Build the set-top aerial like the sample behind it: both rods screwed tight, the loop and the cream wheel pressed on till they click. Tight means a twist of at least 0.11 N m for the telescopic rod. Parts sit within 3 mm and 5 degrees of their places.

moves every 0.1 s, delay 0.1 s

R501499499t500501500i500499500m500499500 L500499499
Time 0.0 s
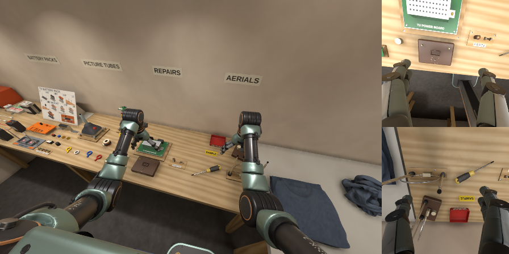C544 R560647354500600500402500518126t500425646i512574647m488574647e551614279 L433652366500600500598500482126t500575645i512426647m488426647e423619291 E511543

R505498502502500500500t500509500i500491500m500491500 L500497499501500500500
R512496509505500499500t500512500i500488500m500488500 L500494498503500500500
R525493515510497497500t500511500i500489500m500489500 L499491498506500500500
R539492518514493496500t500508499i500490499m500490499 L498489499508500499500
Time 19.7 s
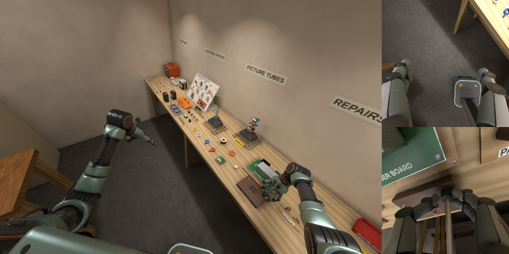C544 R608701321471595487537498407025t500479644i512521646m488521646e591617263 L431639367503595531598503481126t500575645i512426647m488426647e408620281 E511543

R497498500500442501500t500497501i500502500
R497498499499442501500t500498501i500502501m500502501
R497499498499444501500
R497499498499444501500
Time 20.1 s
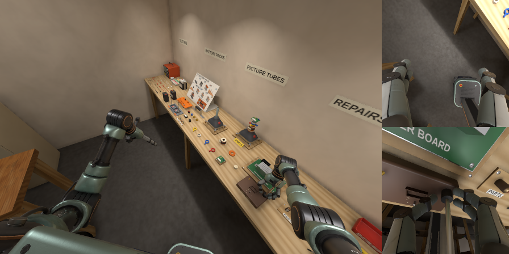C544 R607701321489594468593499463031t500476645i512524646m488523646e584615271 L431639367503595531598503481126t500575645i512426647m488426647e408620281 E511543

R497499498499443501500
R497499497499443500500
R497499497500443500500
R498499496500444500500
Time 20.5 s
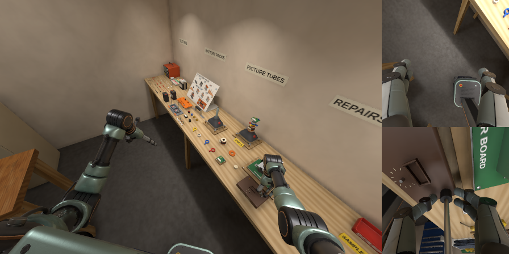C544 R607700320515594469591499542032t500475645i512524647m488524647e575623263 L431639367503595531598503481126t500575645i512426647m488426647e408620281 E511543

R499499496499443500500
R500500496499444500500
R500500496499443500500
R501500495500442501500
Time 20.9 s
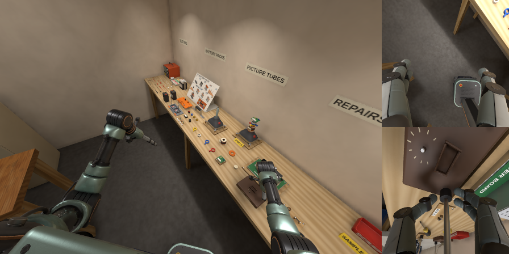C544 R607700320533594489533500594032t500475645i512524647m488524647e570631248 L431639367503595531598503481126t500575645i512426647m488426647e409620281 E511543

R502500496500443500500
R502500496500444500500
R502500497499443500500
R503500497499442500500
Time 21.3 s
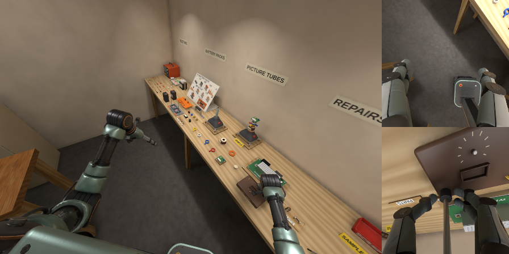C544 R607701319531594516454500589032t500475645i512524647m488524647e573634231 L431639367503595531598503481126t500575645i512426647m488426647e409620281 E511543

R503500498500443500500
R504500498500446500500
R503499499500448500500
R503499500499449500500
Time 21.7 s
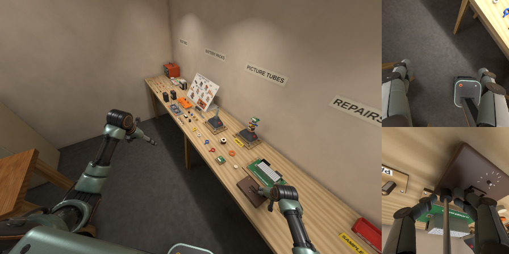C544 R608701319511594532405501530032t500475645i512524647m488524647e585631224 L431639367503595531598503481126t500575645i512426647m488426647e409620282 E511543

R502499501500449501500
R502499500500455501500
R502499500500463500500
R500499500500476500500
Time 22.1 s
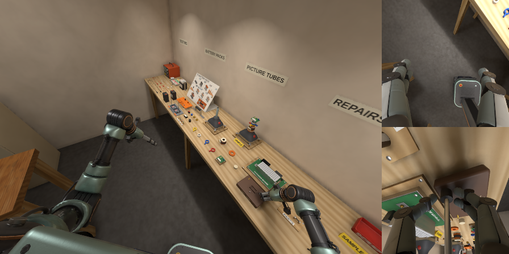C544 R608701320488594532407500464032t500475645i512524647m488524647e593628228 L431639367503595531598503481126t500575645i512426647m488426647e409620281 E511543

R499499500500489500500
hold
hold
hold
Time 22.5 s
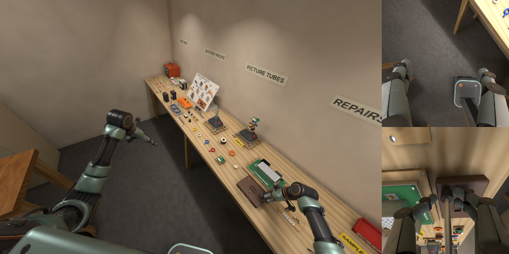C544 R608701320483594529413500450032t500475645i512524647m488524647e593627229 L431639367503595531598503481126t500575645i512426647m488426647e409620281 E511543

R500499499t500502500i500498500m500498500
Rt500505500i500495500m500494500
Rt500505500i500495500
Rt500505500i500495500m500494500
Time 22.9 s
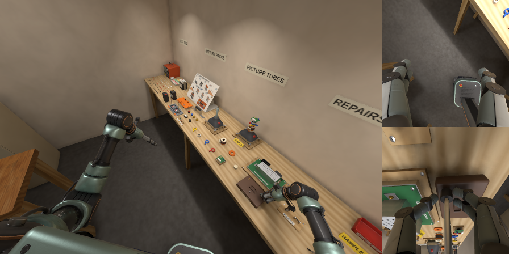C544 R608701320483594529413500450024t500479645i512521647m488520647e593627229 L431639367503595531598503481126t500575645i512426647m488426647e409620281 E511543

Rt500502499i500498499m500498499
Rt500510497i500492498m500492498
Rt500516493i500487495m500487495
Rt500519491i500485494m500485494
Rt500517493i500487495m500487495
R500499499500509500500
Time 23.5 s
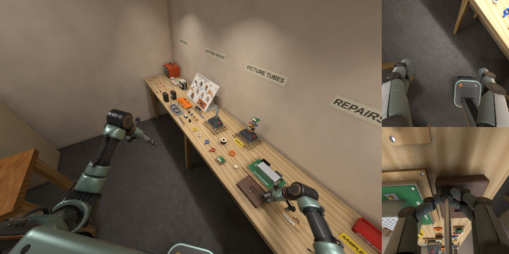C544 R608701320483594529413500450015t500484644i512517646m488516646e593627229 L431639367503595531598503481126t500575645i512426647m488426647e409620281 E511543

R499499498500522500500t500515494
R498499498501534500500
R498499498501544500500t500514494i500488496m500488496
R497499498500549500500
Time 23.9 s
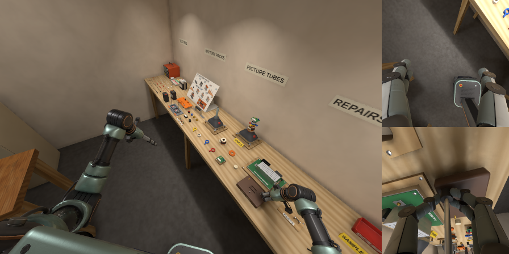C544 R608701320494594534402500483015t500484644i512517646m488516646e589629224 L431639367503595531598503481126t500575645i512426647m488426647e409620281 E511543

R497499499500552500500t500513495i500489497m500489496
R496499499500553500500
R496499500501555500500t500512495i500490497m500490496
R497499501501557499500t500512495i500491497m500491497
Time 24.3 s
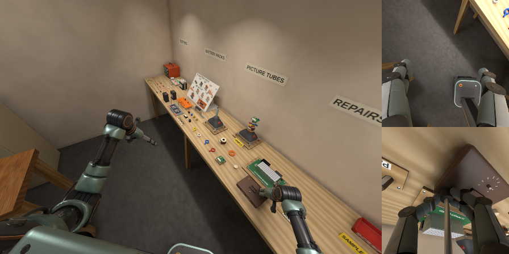C544 R608701319518594528416500554015t500483645i512516646m488516646e578633227 L431639367503595531598503481126t500575645i512426647m488426647e409620282 E511543

R497499501500557500500t500511496i500492497m500492497
R497499502500558500500t500510496
R498499502500557500500i500493497
R498499503500558500500i500493498m500493498
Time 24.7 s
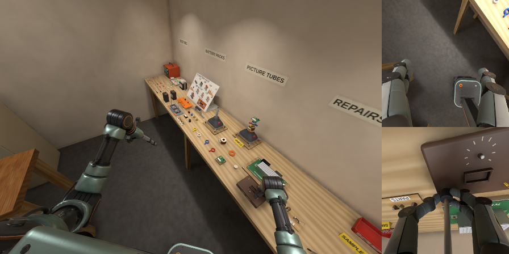C544 R607701320534594506481500598016t500483645i512516646m488516646e570633241 L431639367503595531598503481126t500575645i512426647m488426647e409620281 E511543

R499499503500557500500
R500499503501558500500
R500499503501557500500
R501499503501557500500
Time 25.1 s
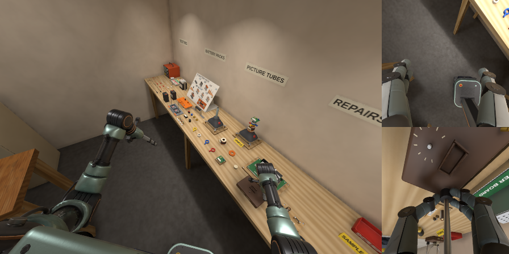C544 R607701320528594480559500581016t500483645i512516646m488516646e573627259 L431639367503595531598503481126t500575645i512426647m488426647e409620281 E511543

R502499502500557500500
R502499502501558501500t500509496i500494498
R503499501501559501500t500509497
R503499501501558500500
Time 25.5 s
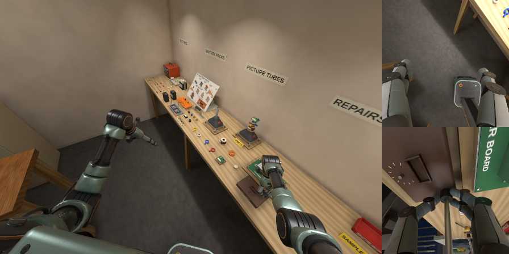C544 R607701320505594466599499512016t500483645i512516646m488516646e581616271 L431639367503595531598503481126t500575645i512426647m488426647e409620281 E511543

R503499500501557500500
R503499499501558500500
R503499498501559501500
R503499498501558501500
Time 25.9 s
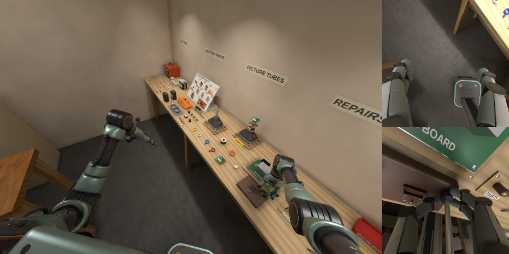C544 R608701321479594473577499436016t500483645i512517646m488516647e589614269 L431639367503595531598503481126t500575645i512426647m488426647e409620281 E511543

R503500497501558500500
R502500497501555500500t500507497i500494498m500493497
R501499497501545500500
R501499497501534500500
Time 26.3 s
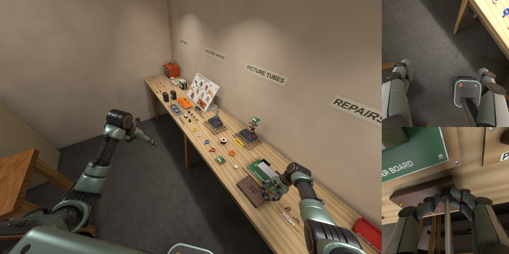C544 R608701321467594496510500400016t500483645i512517646m488516646e594621254 L431639367503595531598503481126t500575645i512426647m488426647e409620281 E511543

R500500498500518500500t500508497
R500500499500506500500t500510496i500492497m500492497
Rt500511495m500491497
R500499499t500512496i500491497
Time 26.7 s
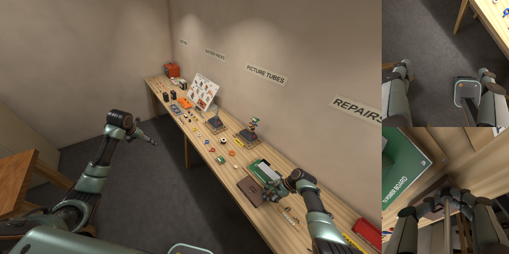C544 R608701321467594504487500401016t500483645i512517646m488516646e594622249 L431639367503595531598503481126t500575645i512426647m488426647e409620281 E511543

Rt500512495m500490496
Rt500508497i500494498m500494498
R500499499500498500500t500502500i500499500m500498500
R500499499500494500500t500499500i500501500m500501500
R500499500500485500500t500498500i500502500m500502500
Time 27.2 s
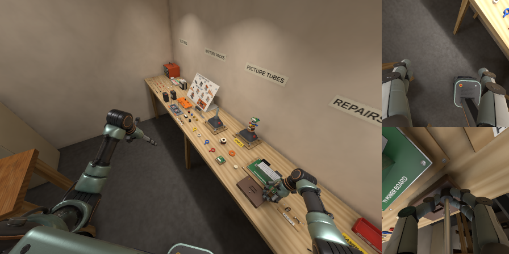C544 R608701321467594504489500401017t500483645i512518646m488517647e594622250 L431639367503595531598503481126t500575645i512426647m488426647e409620281 E511543

R500500500500474500500t500497500i500503500m500504500
R499499501500460500500t500495500i500505500m500506500
R498499501500448501500t500494500m500506500
R497498501500443501500m500504500
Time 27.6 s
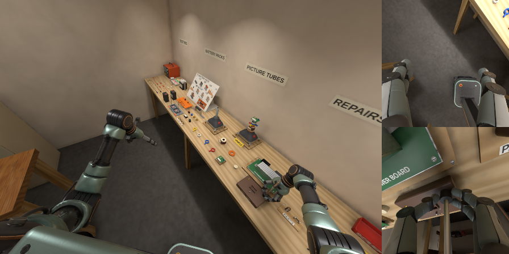C544 R608701321468594489533500405026t500478645i512521646m488521647e592617263 L431639367503595531598503481126t500575645i512426647m488426647e408620281 E511543

R497498501500443500500
R496498500500442500500i500501500
R496498499500442500500
R497498498500443500500
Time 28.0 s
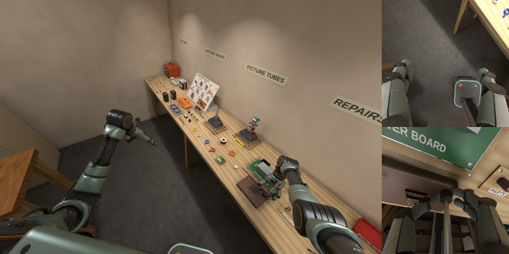C544 R607701320485594469591500459032t500475645i512523646m488524647e585613272 L431639367503595531598503481126t500575645i512426647m488426647e408620281 E511543

R498498498501443500500
R498499497500444500500
R497499496500443500500
R497499496500442500500
